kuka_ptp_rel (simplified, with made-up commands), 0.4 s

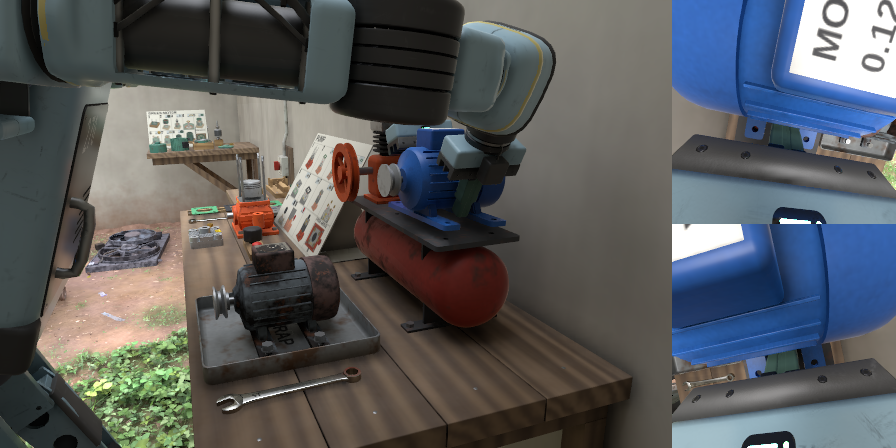R joints 101 19 -86 60 -76 70 -51, 620 -63 200, 1 45 -89, 100 -4 -1, 0. L joints 107 13 -96 55 -71 70 -53, 620 38 209, -1 -37 -93, -100 2 0, 0. Torso joints 467. Base. Camera 185 -695 378, 32 91 -26, 94 -34 -2

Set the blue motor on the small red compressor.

R: PTP_REL {A1 -0.91, A2 0.28, A3 0.54, A4 -0.05, A5 0.43, A6 -0.73, A7 -0.77}
L: PTP_REL {A1 0.18, A2 -0.72, A3 -0.67, A4 -0.62, A5 -0.59, A6 0.52, A7 -0.06}
